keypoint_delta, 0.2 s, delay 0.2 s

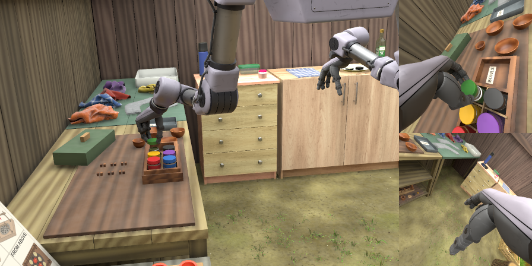R 479 356 1540, 0 100 0, -32 0 95, 96, tips 15 -12 123, 26 105 124, 5 106 125, -16 106 122, -40 102 103. L -192 480 1418, 1 100 -1, 77 -1 -64, 36, tips 14 -21 124, 23 -73 125, 5 -72 125, -12 -43 55, -28 -40 51. Base. Camera 600, -2 31 95, 100 5 0

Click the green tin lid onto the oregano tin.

R500500500t500500500 L500504499488499511511499492t505459483i498522494m500520492r500500500l500501501 B500500500
